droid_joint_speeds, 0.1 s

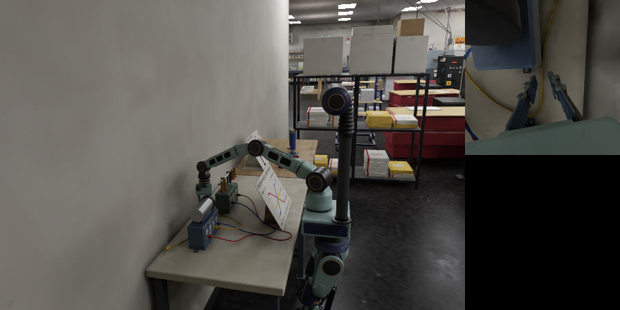R joints 17 64 15 54 -3 67 -111, 671 -62 928, -5 20 -98, 98 21 0, 30. Torso joints 429. Base. Camera -41 1718 1819, 28 -92 -27, -96 -28 -4

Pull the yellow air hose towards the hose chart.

[-0.01, 0.15, -0.01, -0.02, -0.02, -0.12, -0.02, 0.78, -0.001, 0.000, 0.000, 0.00]
